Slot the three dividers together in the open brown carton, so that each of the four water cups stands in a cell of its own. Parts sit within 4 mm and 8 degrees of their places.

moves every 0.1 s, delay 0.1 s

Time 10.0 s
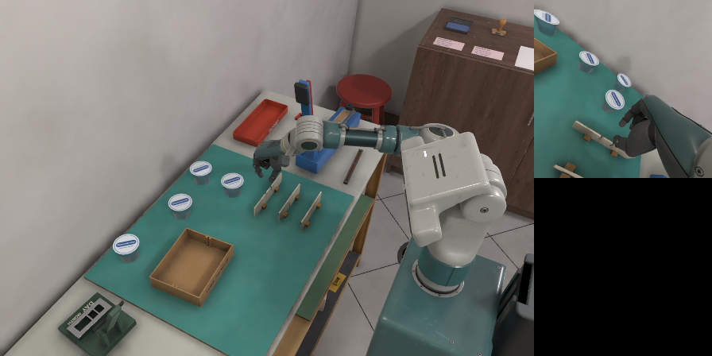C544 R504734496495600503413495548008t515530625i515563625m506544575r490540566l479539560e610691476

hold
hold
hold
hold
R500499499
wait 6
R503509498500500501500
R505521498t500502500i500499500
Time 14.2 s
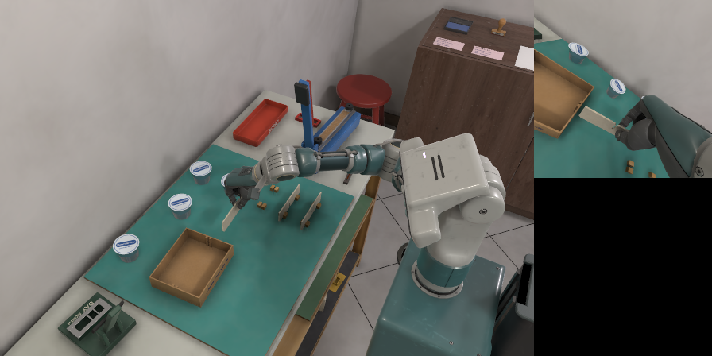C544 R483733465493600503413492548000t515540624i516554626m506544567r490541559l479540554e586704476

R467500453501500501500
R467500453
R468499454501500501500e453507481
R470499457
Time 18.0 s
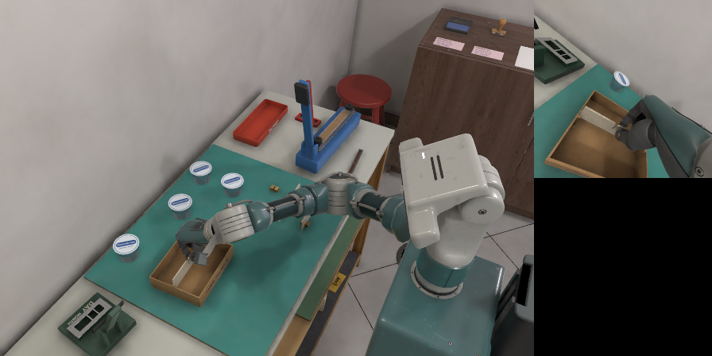C544 R457742431490599506413488549000t515540624i516554626m506544567r490541559l479540554e551717460

R500518499t500502500i500498500e504505499
R500511499t500499500i500501500e502501500
R501506499i500501499
Rt500498499i500503499
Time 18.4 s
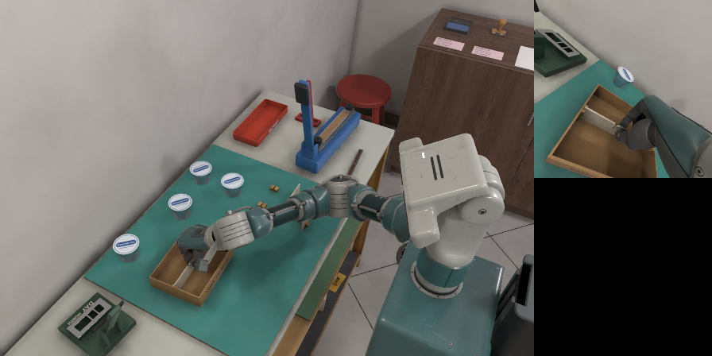C544 R457749431490599506413489548000t515539625i516554626m506544567r490541559l479540554e553718460

Rt500498500i499505500
Rt500495500i499507499m500500501r500500501l500500501
Rt500495500m500499503r500500502l500500502
R500499499m500500505
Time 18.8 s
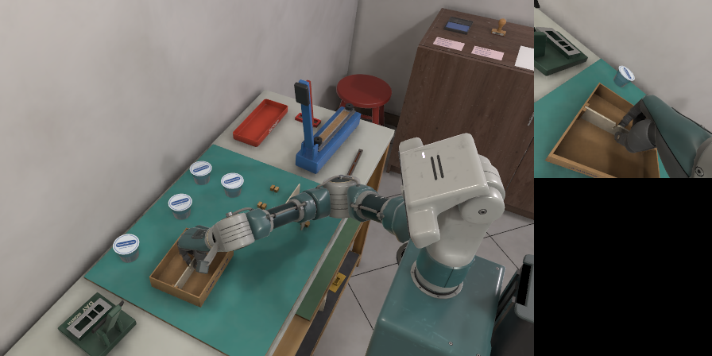C544 R457749431490599506413489548000t514536625i516558626m506544567r490541560l479540554e553719460

Rm500500505r500500502l500500502
Rm500500503r500500502
Rm500500502r500500502l500500502
R500493499m500500502r500500502
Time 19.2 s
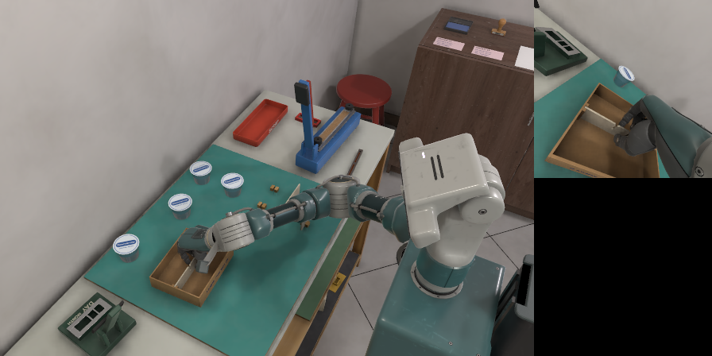C544 R457749431490599506413489549005t515533624i515561625m506543572r490541562l478540556e553719460

R501482499r500500502l500500502
R506474504l501500501
R517471514r500500501
R528477525500500499500t501498500i500502500r500499501l501499501
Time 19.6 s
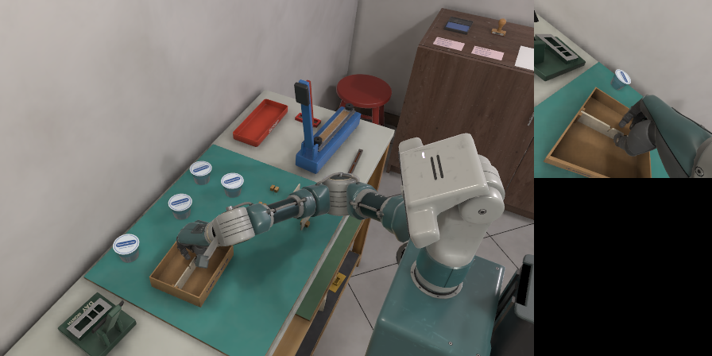C544 R458743431490599506413488548005t515532624i515561625m506543574r490541565l478540558e553716461

R536488532
R539497535499499499500t500498500e549488523
R540499536e553485521
R540499536499500499500e554483517
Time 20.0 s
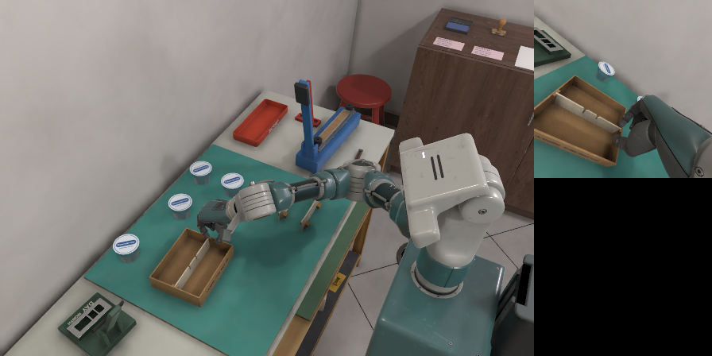C544 R472737444491599505413489548008t515531624i515563625m506544574r490540566l479539559e568712470

R540500535e554481513
R540500536500500499500
R540500536
R540499536500500499500
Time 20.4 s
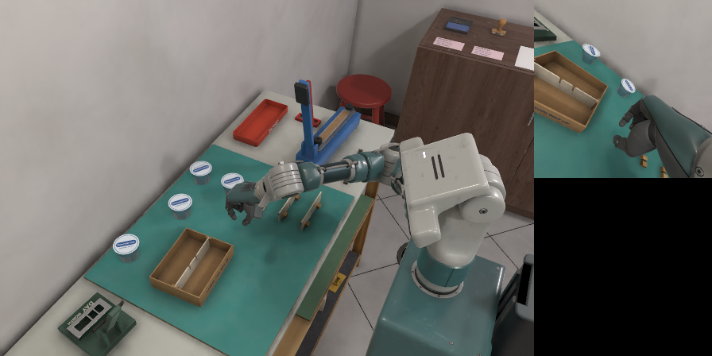C544 R489737460492600505413491548008t515530624i515563625m506544574r490540566l479539559e591704476

R540500536499500499500
R540500536499499499500
R540499536
R539499535500500499500
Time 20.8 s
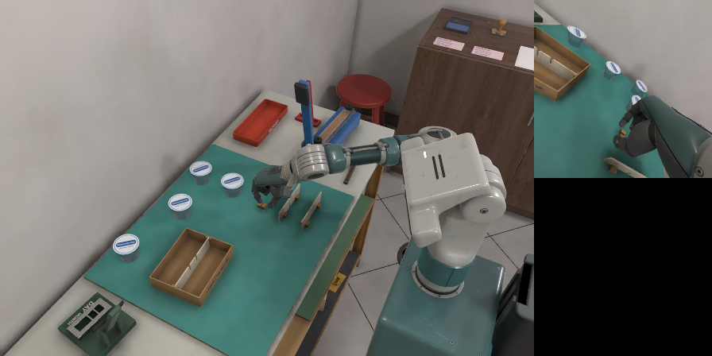C544 R506737475493600504412492547008t515530624i515563625m506544574r490540566l479539559e613690476

R537499533
R530500527500500499500
R521500518
R512499510
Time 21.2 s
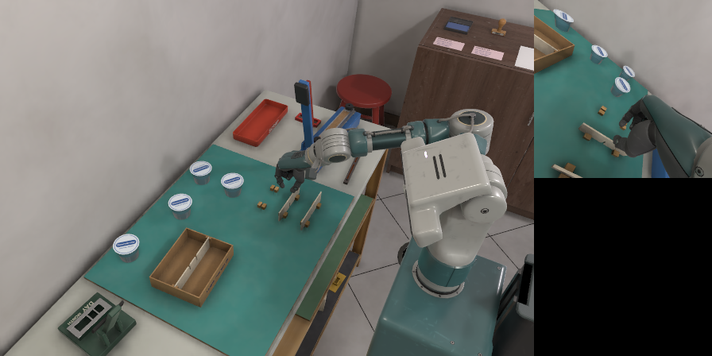C544 R521737489494600503412493547008t515530624i515563625m506544574r490540566l479539559e627676471

hold
hold
R500500498
hold
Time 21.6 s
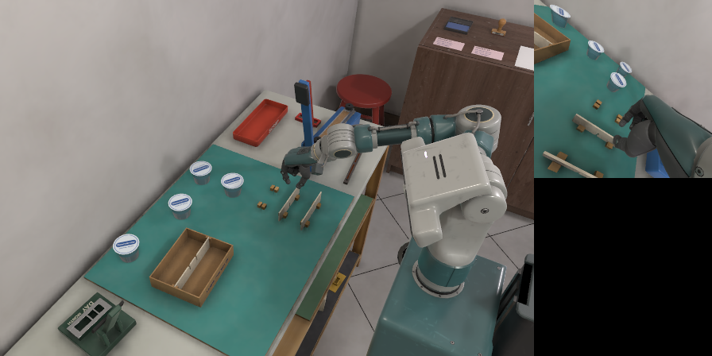C544 R524737492494600503412494547008t515530624i515563625m506544574r490540566l479539559e629673470

hold
hold
R501500498
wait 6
R500508499
R500517499500501500500t500503500i500498500
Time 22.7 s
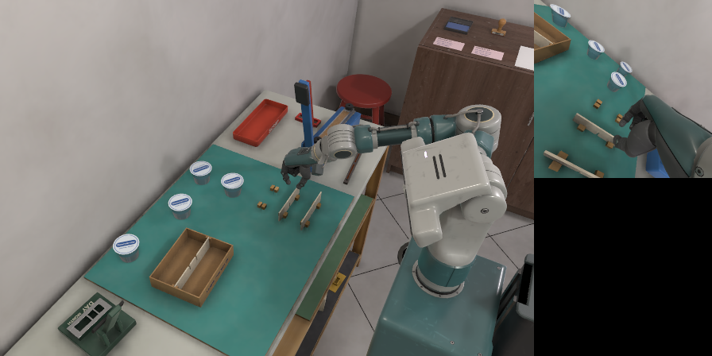C544 R524737492494600503412494547008t515530624i515563625m506544574r490540566l479539559e629673470

R500522499t500505499i500496499m500500499
R500522499t500502500i500498500m499500500
R501519499500500500500t500504499i500497499m500500499
R501513499t500499500i500501500m500500501
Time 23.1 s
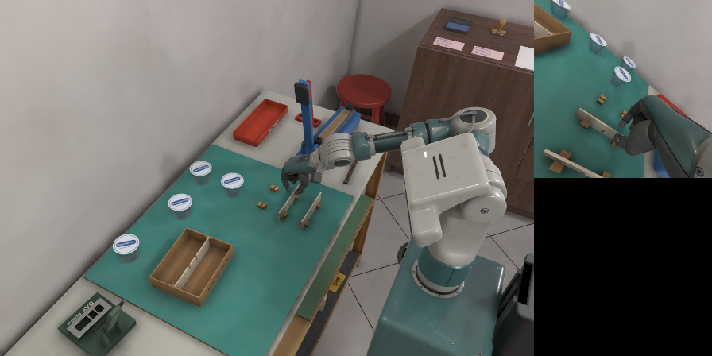C544 R524746492495600503412494548003t515534624i516560625m506543574r490540566l479539559e627675471

R500506498500500500500
hold
hold
Rt500502500i500499500
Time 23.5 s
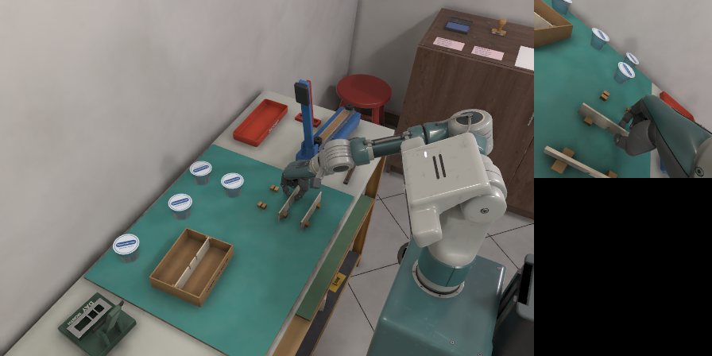C544 R524750492495600503413494548005t515533624i516561625m506544575r490540566l479539559e626677471

Rt500504500i500497500m500500499
hold
Rt500504500i500497500
Rt500503500i500497500
Rt500503500i500497500
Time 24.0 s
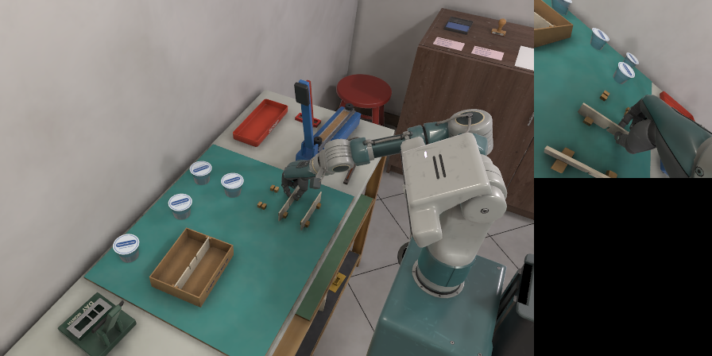C544 R524750492495600503413494548000t515537624i516558625m506544574r490540566l479539559e626677471

Rt500503500i500496500
Rt500504500i500496500
Rt500499500i500498500
Rt500503498i500496498m500500499r500500499l500500499
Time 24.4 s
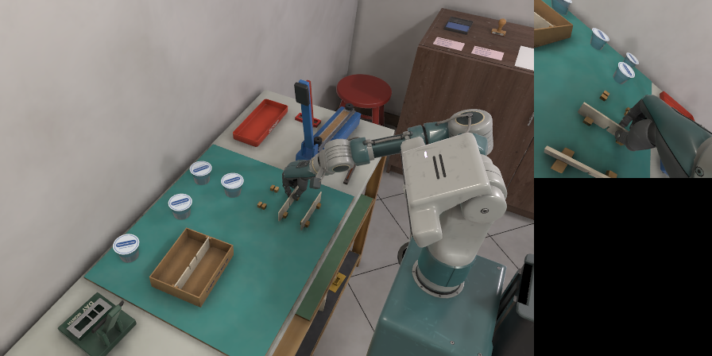C544 R524750492495600503413494548000t515540625i516555626m506544574r490540566l479539559e626677471

Rt501505498i501495498m500500497r500500497l500500497
Rt501507498
Rm500500497r500500497l501501497
Rm500500497r500500497l501501498
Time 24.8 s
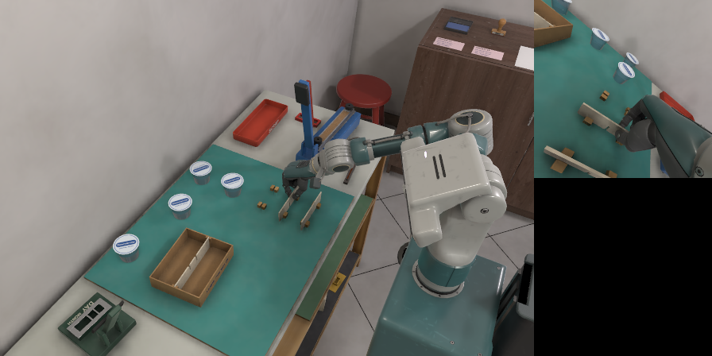C544 R524750492495600503413494548000t515540624i516554625m506544571r490540563l478539557e626677471

Rt500505499m500500497l501501498
R500497499m500500497r500501498l500501498
R500488499
R500476498
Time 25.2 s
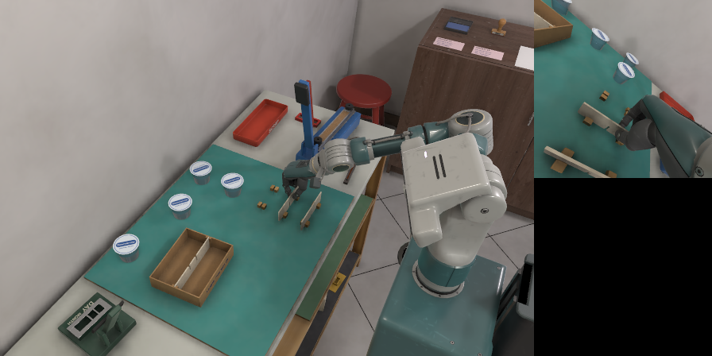C544 R524749492495600503413494548000t515540624i516555625m506544568r490541560l479541554e626677471

R496464494500499500500
R491460491500497500500
R485470486500490500500
R480485482500484501500
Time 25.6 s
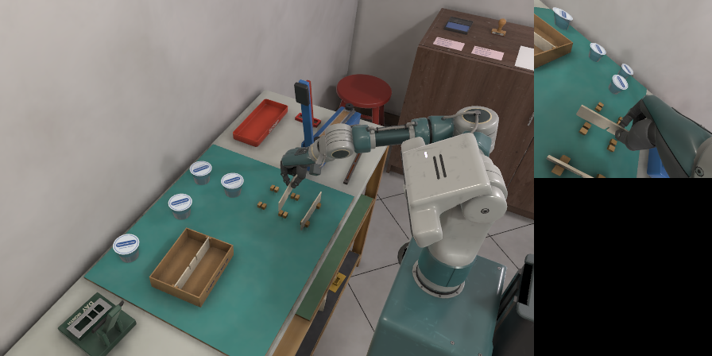C544 R522735490495600503411494545000t515540624i516555625m506544567r490541560l478541554e628674471

R475494480500482501500
R473498477500481501500
R472499476500481501500
R472499475500481501500e475522507
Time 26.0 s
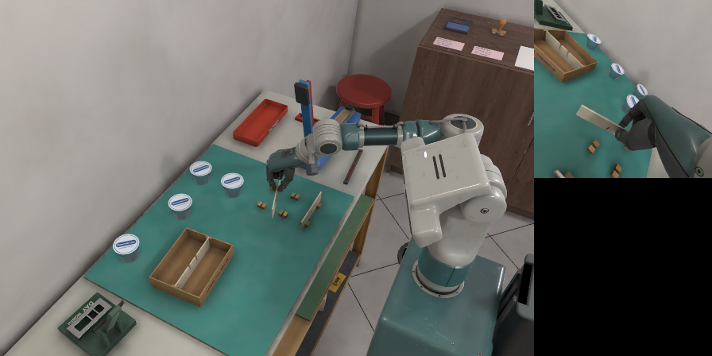C544 R511733482493600501402493520000t515540624i516555625m506544567r490541560l478541554e621682474

R472499475500481501500e472522506
R472500475500481501500e471522505
R472500476500482501500e468520504
R471499476500482501500
